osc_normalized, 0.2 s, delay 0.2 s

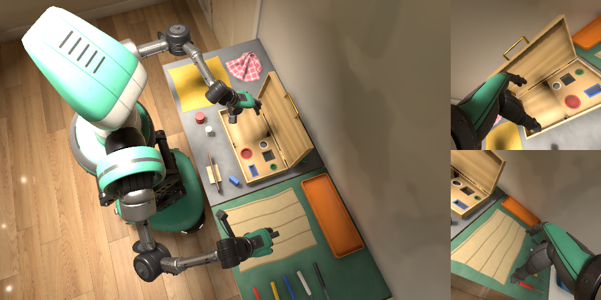R 336 -502 246, 0 0 -100, 100 0 0, 96, tips 15 -12 123, 23 106 124, 6 106 125, -10 40 67, -22 39 60. L 475 -52 228, 0 0 -100, -100 0 0, 96, tips 15 11 123, 24 -102 125, 6 -105 125, -10 -40 66, -21 -39 60. Base. Camera 210 -546 1230, 13 35 -93, 94 -34 0

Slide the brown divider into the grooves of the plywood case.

[0.000, 0.000, 0.000, 0.000, 0.000, 0.000, -1.00, 0.000, 0.000, 0.000, 0.000, 0.000, 0.000, 0.000, 0.000, 0.000, 0.000, 0.000, 0.000, 0.000, 0.000, 0.000, -0.212, -0.153, -0.145, -0.001, -0.001, -0.024, -0.25, 0.000, -0.055, -0.001, -0.002, 0.057, 0.001, 0.000, 0.058, 0.000, 0.000, 0.000, 0.000, 0.000, 0.000, 0.000, 0.000, 0.000, 0.000]
